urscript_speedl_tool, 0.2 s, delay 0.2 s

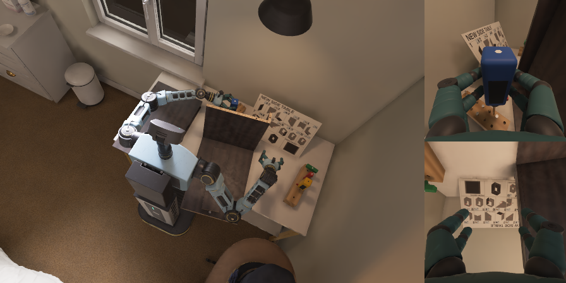R 452 1432 540, 31 64 70, -91 0 41, 86, tips 18 -51 131, 19 51 131, -19 51 131, -19 -52 131. L 252 1477 901, 95 27 -18, -18 -3 -98, 34, tips 18 27 131, 19 -23 129, -19 -24 129, -19 27 132. Base. Camera 2448, 7 91 40, 100 -8 0

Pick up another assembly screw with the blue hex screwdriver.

speedl(in_tool([0.000, 0.000, 0.000, 0.00, 0.00, 0.00]), a=5) # right
rq_move(58) # right
set_thumb([0.000, 0.000, 0.000]) # right
set_index([0.000, 0.000, 0.000]) # right
set_middle([0.000, 0.000, 0.000]) # right
set_ring([0.000, 0.000, 0.000]) # right
speedl(in_tool([-0.018, 0.006, 0.007, 0.00, 0.01, -0.01]), a=5) # left
rq_move(211) # left
set_thumb([0.000, 0.000, 0.000]) # left
set_index([0.000, 0.000, 0.000]) # left
set_middle([0.000, 0.000, 0.000]) # left
set_ring([0.000, 0.000, 0.000]) # left
set_base([0.000, 0.000, 0.00])
